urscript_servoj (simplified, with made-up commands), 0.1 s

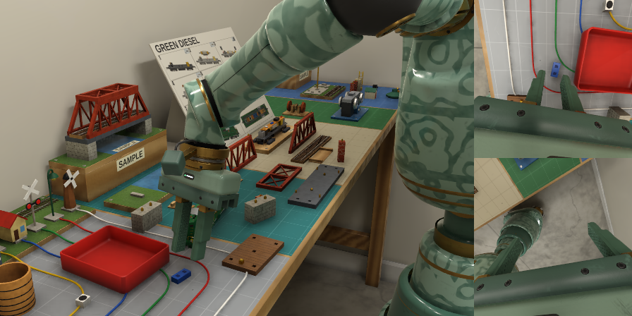R joints 23 128 -17 128 147 -86 46, 296 -415 292, 0 0 -100, 0 -100 0, 110. L joints 73 109 -102 120 83 -73 136, 227 569 49, 0 25 -97, 100 6 2, 27. Torso joints 368. Base. Camera -243 1011 421, 61 -71 -34, -76 -65 0
right: servoj([0.3972, 2.2403, -0.2896, 2.2292, 2.5695, -1.4931, 0.7970])
right: rq_move(0)
left: servoj([1.2765, 1.8937, -1.7823, 2.0949, 1.4409, -1.2768, 2.3755])
left: rq_move(193)
set_torso([0.368])
set_base([0.000, 0.000, 0.0000])

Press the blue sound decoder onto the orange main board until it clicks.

right: servoj([0.3960, 2.2402, -0.2891, 2.2291, 2.5693, -1.4930, 0.7972])
left: servoj([1.2768, 1.8936, -1.7808, 2.0969, 1.4405, -1.2788, 2.3758])
set_base([0.000, 0.000, -0.0002])
